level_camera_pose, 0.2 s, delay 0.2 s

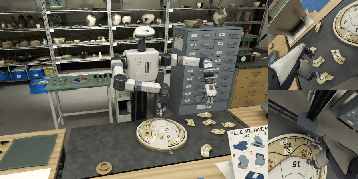R 187 755 1230, -2 89 -46, -3 46 89, 49, tips 15 15 124, 24 79 125, 6 79 125, -10 40 61, -22 40 55. L 532 651 1255, -5 96 29, -15 -29 94, 63, tips 15 -8 124, 24 -86 125, 7 -85 126, -10 -40 66, -21 -39 60. Base. Camera 849, -1 40 92, 100 2 0
R547689558498589454497546589049t500500500i500500500m500500500r500500500l500500500 L633663564495596529485471594063t500500500i500500500m500500500r500500500l500500500 B500500500

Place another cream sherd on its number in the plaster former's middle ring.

R529679558482590460533544583049t500501500r500500503l501500503 L647677543500599517490483598063
